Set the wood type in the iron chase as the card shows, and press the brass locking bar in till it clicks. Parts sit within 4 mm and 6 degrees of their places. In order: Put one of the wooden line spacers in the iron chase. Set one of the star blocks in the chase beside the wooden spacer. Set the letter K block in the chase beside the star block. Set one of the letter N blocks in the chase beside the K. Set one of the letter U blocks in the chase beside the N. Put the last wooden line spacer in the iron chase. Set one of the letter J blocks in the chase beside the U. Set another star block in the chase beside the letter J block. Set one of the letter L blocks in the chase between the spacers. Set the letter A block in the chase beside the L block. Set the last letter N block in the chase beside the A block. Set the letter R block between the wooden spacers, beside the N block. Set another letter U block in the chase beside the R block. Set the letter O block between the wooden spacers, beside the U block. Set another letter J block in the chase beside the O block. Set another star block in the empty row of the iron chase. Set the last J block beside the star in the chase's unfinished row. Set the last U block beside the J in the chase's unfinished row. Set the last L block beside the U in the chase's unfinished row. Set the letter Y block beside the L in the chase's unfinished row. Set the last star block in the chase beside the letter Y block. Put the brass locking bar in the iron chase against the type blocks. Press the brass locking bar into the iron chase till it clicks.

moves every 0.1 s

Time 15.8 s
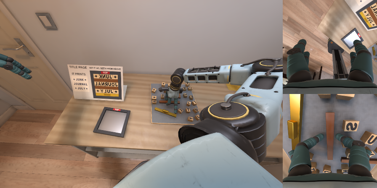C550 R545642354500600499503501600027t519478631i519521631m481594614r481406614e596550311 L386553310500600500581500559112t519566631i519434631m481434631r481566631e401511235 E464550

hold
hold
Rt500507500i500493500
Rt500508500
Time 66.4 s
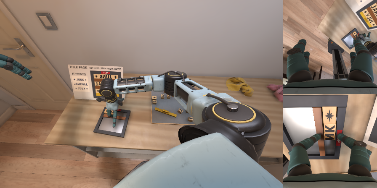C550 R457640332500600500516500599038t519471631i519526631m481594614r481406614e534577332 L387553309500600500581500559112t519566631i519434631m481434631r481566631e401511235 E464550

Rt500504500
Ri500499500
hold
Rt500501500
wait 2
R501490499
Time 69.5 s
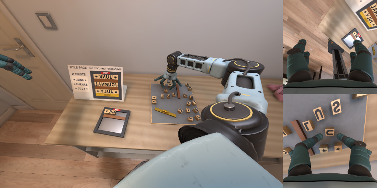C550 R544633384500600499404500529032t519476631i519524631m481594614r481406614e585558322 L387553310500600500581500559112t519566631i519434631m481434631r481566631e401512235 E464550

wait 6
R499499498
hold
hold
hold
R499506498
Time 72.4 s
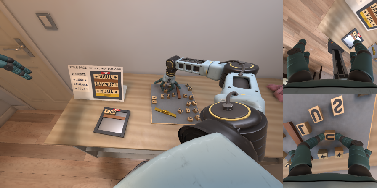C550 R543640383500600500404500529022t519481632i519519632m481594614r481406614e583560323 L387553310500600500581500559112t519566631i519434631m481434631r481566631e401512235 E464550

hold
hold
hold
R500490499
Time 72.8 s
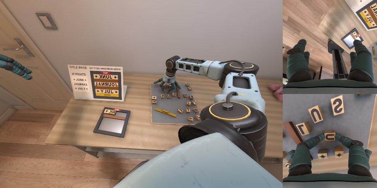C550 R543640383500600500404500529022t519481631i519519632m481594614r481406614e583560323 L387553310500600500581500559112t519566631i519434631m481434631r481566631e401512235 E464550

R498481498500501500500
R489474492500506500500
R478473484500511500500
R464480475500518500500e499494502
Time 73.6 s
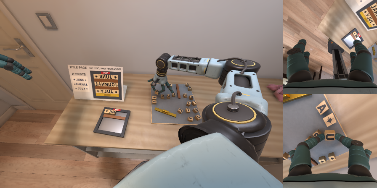C550 R524630371501600500420500561022t519482631i519519632m481594614r481406614e582558324 L387553310500600500581500559112t519566631i519434631m481434631r481566631e401512235 E464550

R446501464500528501500
R446501463499528501500
R446500463499527501500
R446500463500527500500e467512515
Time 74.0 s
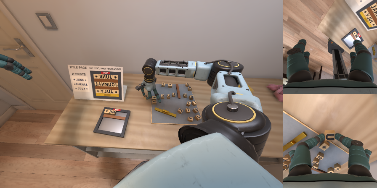C550 R507631360500600500442500581022t519482631i519519632m481594614r481406614e574563328 L387553310500600500581501559112t519566631i519434631m481434631r481566631e401511235 E464550

R446500464500528500500
R446500464500528500500
R446501464500528501500
R447501464500527501500
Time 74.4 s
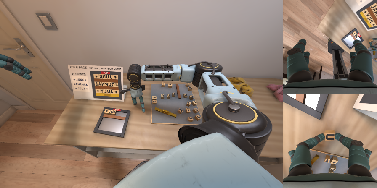C550 R486631346501600500475500597022t519482631i519519632m481594614r481406614e561567333 L387553310500600500581500559112t519566631i519434631m481434631r481566631e401511235 E464550

R448501464500527501500
R452500467500525501500e455513503
R458500471500522501500e459509501
R468500478500517501500
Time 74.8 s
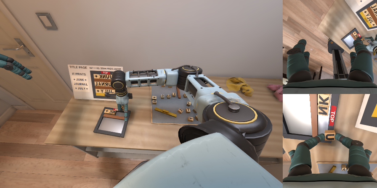C550 R469632335500600500506500600022t519482631i519519632m481594614r481406614e546572334 L387553310500600500581500559112t519566631i519434631m481434631r481566631e401511235 E464550

R478500484500512501500
R488500490
R495499495
hold
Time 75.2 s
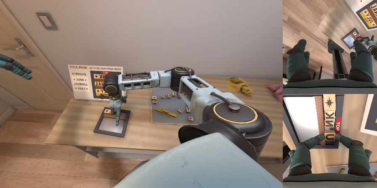C550 R463632331500600500516500599022t519482631i519519632m481594614r481406614e540574334 L387553309500600500581500559112t519566631i519434631m481434631r481566631e401511235 E464550

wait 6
R501500500
hold
hold
R501500499
hold
hold
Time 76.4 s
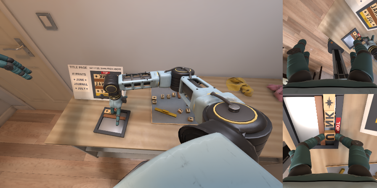C550 R463632331500600500516500599022t519482631i519519632m481594614r481406614e540574334 L387553309500600500581500559112t519566631i519434631m481434631r481566631e401511235 E464550

R500504499500501500500
R499510499
R499514499
R499515499
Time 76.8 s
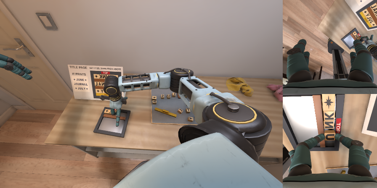C550 R463635331500600500517500599022t519482631i519519632m481594614r481406614e540575334 L387553309500600500581500559112t519566631i519434631m481434631r481566631e401511235 E464550

R500514498
R500511499
R499507499
R498504500
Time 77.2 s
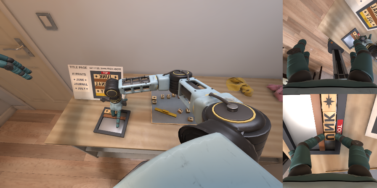C550 R463639331500600500517500599022t519482631i519519632m481594614r481406614e539577333 L387553309500600500581500559112t519566631i519434631m481434631r481566631e401511235 E464550

hold
R499500499
hold
hold
hold
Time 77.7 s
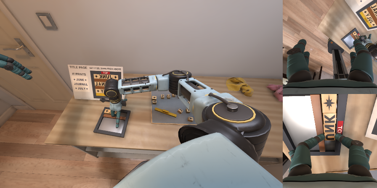C550 R462640331500600500517500599022t519482631i519519632m481594614r481406614e539577333 L387553309500600500581500559112t519566631i519434631m481434631r481566631e401511235 E464550

Rt500495500i500506500
Rt500491500i500507500
Rt500488500i500507500
Rt500496500i500504500
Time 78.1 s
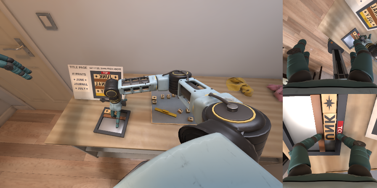C550 R462640331500600500517500599038t519472631i519526632m481594614r481406614e539577333 L387553309500600500581500559112t519566631i519434631m481434631r481566631e401511235 E464550

Rt500502501i500500499
hold
Rt500503500i500498499
Ri500499500
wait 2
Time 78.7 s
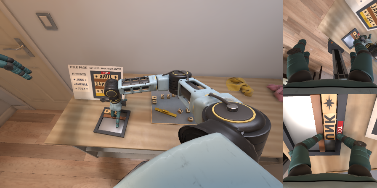C550 R462640331500600500517500599033t519476631i519524631m481594614r481406614e539577333 L387553309500600500581500559112t519566631i519434631m481434631r481566631e401511235 E464550

R501490500
R504482501500502500500
R517478507500507500500
R533481515500514500500
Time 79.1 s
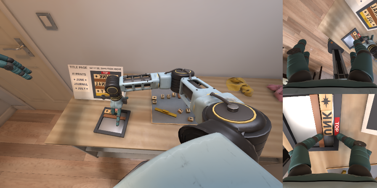C550 R465634333499600500521500598032t519476631i519524631m481594614r481406614e541575334 L387553309500600500581500559112t519566631i519434631m481434631r481566631e401511235 E464550

R548488522500520499500e544487502
R557495526500523499500
R560499527500524499500
R562500528500525499500
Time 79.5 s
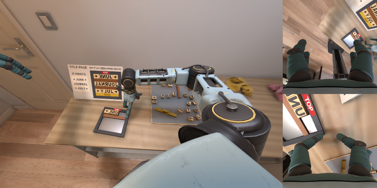C550 R484632342500600500547500588032t519476631i519524631m481594614r481406614e558570333 L387553309500600500581500559112t519566631i519434631m481434631r481566631e401511235 E464550

R561500528500525500500
R561499528500525500500
R561500528500525499500
R562500527500525499500
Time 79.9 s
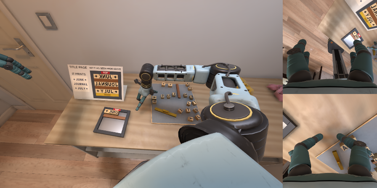C550 R505632352499600500571501570032t519476631i519524631m481594614r481406614e575565328 L387553310500600500581500559112t519566631i519434631m481434631r481566631e401511235 E464550

R562500528500525499500
R561499527500525499500
R561499528500525499500
R561500528500525499500
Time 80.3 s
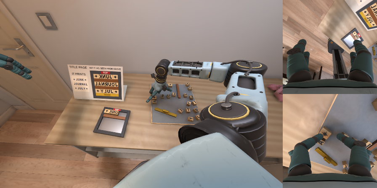C550 R526633362500600499589500546032t519476631i519524631m481594614r481406614e586558321 L387553310500600500581500559112t519566631i519434631m481434631r481566631e401511235 E464550

R561500528501525500500
R561500527501525500500
R561499527501525499500
R560499527500525499500
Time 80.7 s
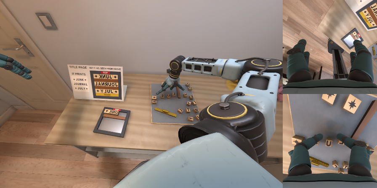C550 R545633371499600500598501521032t519476631i519524631m481594614r481406614e592552315 L387553310500600500581500559112t519566631i519434631m481434631r481566631e401511235 E464550

R556499525500523499500
R549499522500520500500
R538499516501516499500
R527499511501511499500
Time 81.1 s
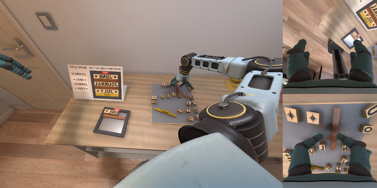C550 R562633379499600499600501496032t519476631i519524631m481594614r481406614e593551314 L386553310500600500581500559112t519566631i519434631m481434631r481566631e401511235 E464550

R515499506501507499500
R507499502
hold
hold
hold
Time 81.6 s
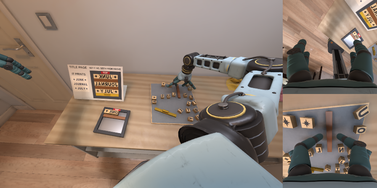C550 R567633381500600500599500490032t519476631i519524631m481594614r481406614e593551314 L386553310500600500581500559112t519566631i519434631m481434631r481566631e401511235 E464550

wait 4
R498499498
hold
hold
hold
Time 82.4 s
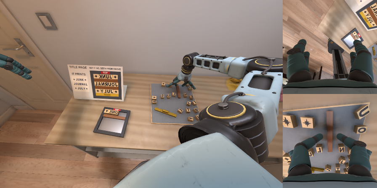C550 R566633381500600500599500490032t519476631i519524631m481594614r481406614e593551314 L386553310500600500581500559112t519566631i519434631m481434631r481566631e401511235 E464550

hold
Rt500503500i500497500
hold
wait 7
R499503492
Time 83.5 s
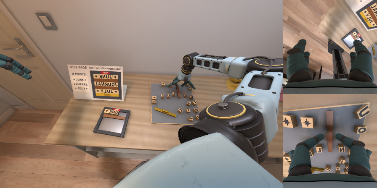C550 R566633381500600500599500490027t519479631i519521631m481594614r481406614e593551314 L386553310500600500581500559112t519566631i519434631m481434631r481566631e401511235 E464550

R498509487
R498516485
R499520488
R499519493
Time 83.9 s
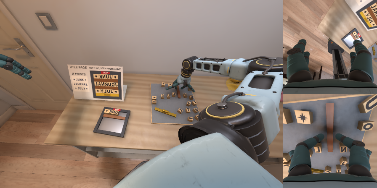C550 R566638377500600500599500490027t519479631i519521631m481594614r481406614e594551313 L386553310500600500581500559112t519566631i519434631m481434631r481566631e401511235 E464550

R500516497
R500509498
hold
hold
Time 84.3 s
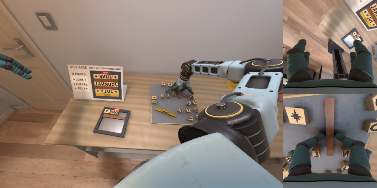C550 R565642376500600500599500490027t519479631i519521631m481594614r481406614e593552314 L386553310500600500581500559112t519566631i519434631m481434631r481566631e401511235 E464550

hold
hold
hold
Rt500507500i500493500
hold
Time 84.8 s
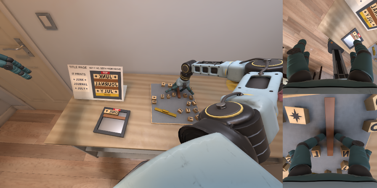C550 R565642376500600500599500490020t519482631i519518631m481594614r481406614e593552314 L386553310500600500581500559112t519566631i519434631m481434631r481566631e401511235 E464550

Ri500494500
hold
Rt500503500i500495499
Rt500505500i500493499
Rt500506500i500491498
Rt500507499i500490497
Rt500507497i500489496
Rt500507496
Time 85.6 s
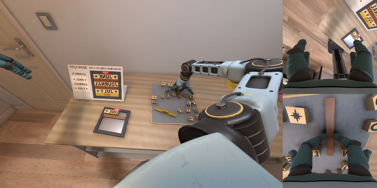C550 R565642376500600500599500490014t519486632i519516632m481594614r481406614e594552314 L386553310500600500581500559112t519566631i519434631m481434631r481566631e401511235 E464550

hold
hold
hold
R500490499
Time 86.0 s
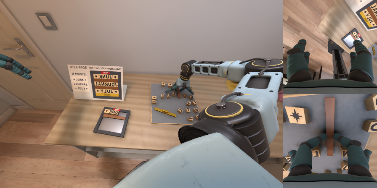C550 R565642376500600500599500490013t519486631i519515632m481594614r481406614e593552314 L386553310500600500581500559112t519566631i519434631m481434631r481566631e401511235 E464550

R498480498500499500500
R486473491500494500500
R472473483500489500500
R457481475500484500500
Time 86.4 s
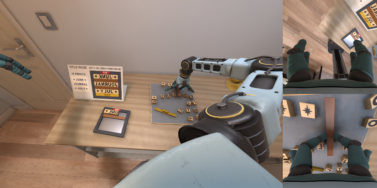C550 R561635374500600500600500496013t519486631i519516632m481594614r481406614e595549312 L386553310500600500581500559112t519566631i519434631m481434631r481566631e401511235 E464550

R447490470500480500500
R442497467499478500500
R440500466499477500500
R440500465500477501500
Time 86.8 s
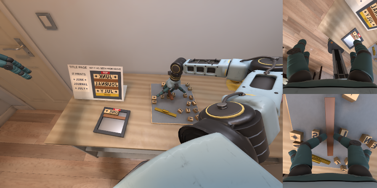C550 R545633365501600500599499517013t519486631i519516632m481594614r481406614e594550314 L386553310500600500581500559112t519566631i519434631m481434631r481566631e401512235 E464550

R440500465500476501500
R439499465500477501500e480519520
R439500465499477501500
R440500465500477500500
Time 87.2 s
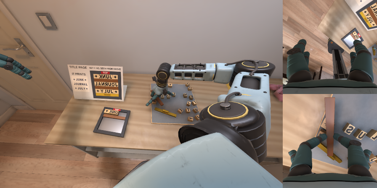C550 R524633354500600500590500543013t519486631i519516632m481594614r481406614e588557320 L387553310500600500581501559112t519566631i519434631m481434631r481566631e401511235 E464550

R440500465500477500500
R440500465500477500500
R440500465500477501500
R440500465500477501500
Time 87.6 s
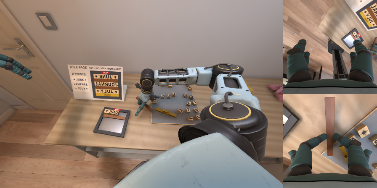C550 R501633340501600500572499569013t519486631i519516632m481594614r481406614e575566327 L387553310500600500581501559112t519566631i519434631m481434631r481566631e401511235 E464550

R440500465500477501500
R440500465500477500500e443521514
R440500465500477500500e440517511
R440500465500476501500e438514507
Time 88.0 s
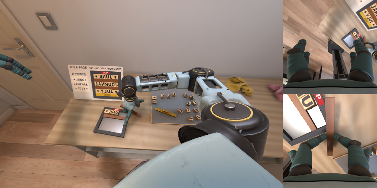C550 R480634329501600500550500586013t519486631i519516632m481594614r481406614e556574332 L387553310500600500581500559112t519566631i519434631m481434631r481566631e401511235 E464550

R441500466500477501500e438512502
R445500468500479501500e441509498
R451500471500481501500
R462500477500485501500
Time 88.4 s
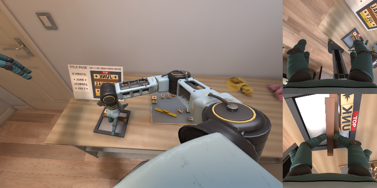C550 R463634319501600500529500596013t519486631i519516632m481594614r481406614e535577332 L387553310500600500581500559112t519566631i519434631m481434631r481566631e401511235 E464550

R473499484500489501500
R485499491
hold
hold
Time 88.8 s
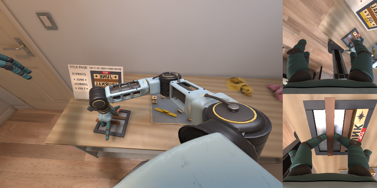C550 R453634314500600500517500599013t519486631i519516632m481594614r481406614e528578331 L387553310500600500581500559112t519566631i519434631m481434631r481566631e401511235 E464550

hold
hold
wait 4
R502500500
hold
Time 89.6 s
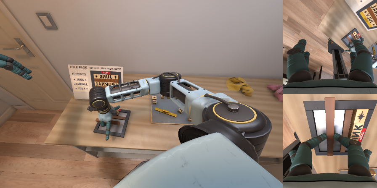C550 R453634314500600500517500599013t519486631i519516632m481594614r481406614e528578331 L387553310500600500581500559112t519566631i519434631m481434631r481566631e401511235 E464550

hold
hold
R504503498
R507507497500499500500
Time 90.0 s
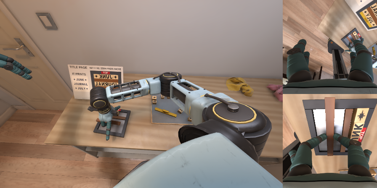C550 R454635314500600500517500599013t519486631i519516632m481594614r481406614e529578331 L387553310500600500581500559112t519566631i519434631m481434631r481566631e401511235 E464550

R509511497
R509513497
R506512497
R504511498
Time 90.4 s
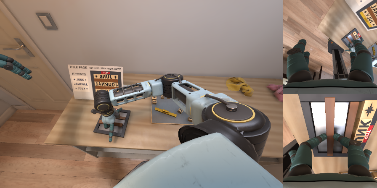C550 R456639313500600500516500599013t519486631i519516632m481594614r481406614e531580331 L387553310500600500581500559112t519566631i519434631m481434631r481566631e401511235 E464550

R504507499
R505504499
R505502499
R503503499
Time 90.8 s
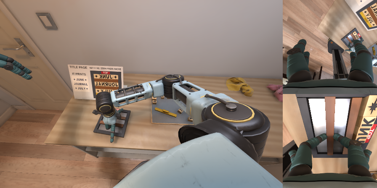C550 R458641313500600500516500599013t519486631i519516632m481594614r481406614e532580331 L387553310500600500581500559112t519566631i519434631m481434631r481566631e401511235 E464550

R501504499
R500503499
R500502499
hold
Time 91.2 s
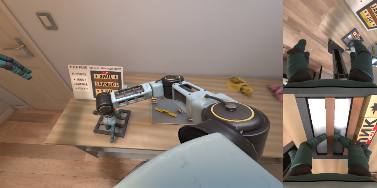C550 R457642313500600500516500599013t519486631i519516632m481594614r481406614e532581330 L387553309500600500581500559112t519566631i519434631m481434631r481566631e401511235 E464550

hold
hold
Rt500491500i500507500
Rt500490499i500506500
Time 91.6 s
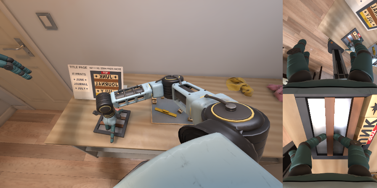C550 R457642313500600500516500599019t519482631i519518632m481594614r481406614e532581330 L387553310500600500581500559112t519566631i519434631m481434631r481566631e401511235 E464550

Rt500491498i500506499
Rt500492500i500506500
Rt500497501
Rt500500502i500502500
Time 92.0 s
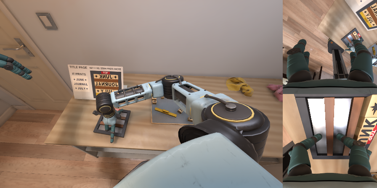C550 R457642313500600500516500599034t519474631i519524632m481594614r481406614e532581330 L387553310500600500581500559112t519566631i519434631m481434631r481566631e401511235 E464550

Rt500502501
hold
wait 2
R501490499
R503480500
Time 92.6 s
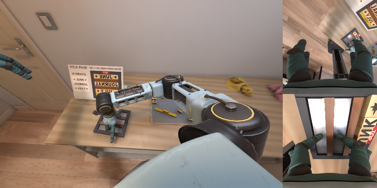C550 R457642313500600500516500599032t519476631i519524632m481594614r481406614e532581330 L387553310500600500581500559112t519566631i519434631m481434631r481566631e401511235 E464550

R515473503500501500500
R530473508500502500500e529484510
R547481513500504500500
R559490516500505500500
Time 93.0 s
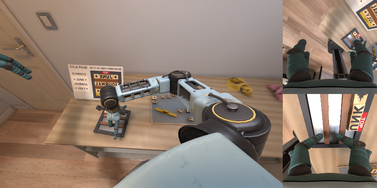C550 R466633315499600500518500598032t519476631i519524632m481594614r481406614e541576333 L387553310500600500581500559112t519566631i519434631m481434631r481566631e402511235 E464550

R565497517500505499500
R568500518500505499500
R568500518500505499500
R568500518500506499500
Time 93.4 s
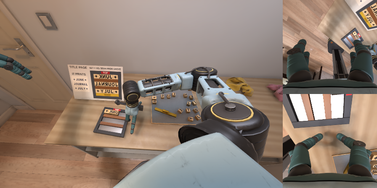C550 R488632322499600500524500597032t519476631i519524632m481594614r481406614e564571331 L387553310500600500581500559112t519566631i519434631m481434631r481566631e401511235 E464550

R567500518500506499500
R567500518499506499500
R567500518499505499500
R567500518500505499500
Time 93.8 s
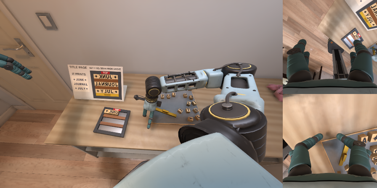C550 R511633328499600500530500595032t519476631i519524632m481594614r481406614e585559321 L387553310500600500581500559112t519566631i519434631m481434631r481566631e401511235 E464550

R567500517500505499500
R567500517500505499500
R567499518500506499500e527465461
R566499518500506499500e522471462
